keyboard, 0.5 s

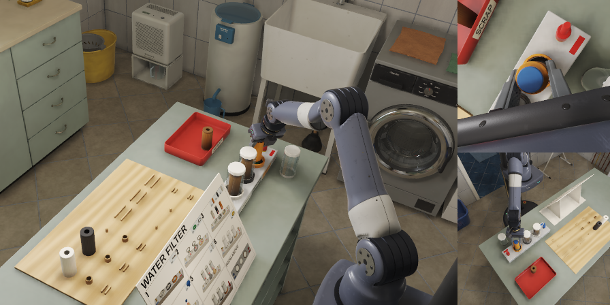R 214 1082 1367, -16 90 39, 93 0 38, 37. Base. Camera 1198, 7 64 77, 99 -10 0

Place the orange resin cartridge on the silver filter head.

> f12 x10
